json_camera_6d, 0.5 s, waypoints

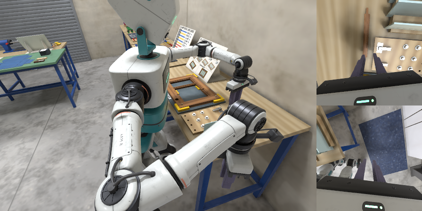R 212 233 499, 8 81 58, -17 59 -79, 24. L 440 -2 926, 10 80 60, -87 36 -34, 32. Base. Camera 629, -7 -81 -58
{"right": {"position": [0.212, 0.233, 0.499], "rotation": [0.982, 0.041, -0.183, -0.172, 0.585, -0.792], "gripper": 0.024}, "left": {"position": [0.440, -0.002, 0.926], "rotation": [0.484, 0.487, -0.727, -0.869, 0.360, -0.339], "gripper": 0.032}, "base": [0.000, 0.000, 0.000]}

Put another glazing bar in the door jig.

{"right": {"position": [0.211, 0.233, 0.499], "rotation": [0.983, 0.034, -0.179, -0.165, 0.582, -0.797], "gripper": 0.024}, "left": {"position": [0.480, 0.052, 0.894], "rotation": [0.280, 0.543, -0.791, -0.957, 0.223, -0.186], "gripper": 0.032}, "base": [0.000, 0.000, 0.000]}
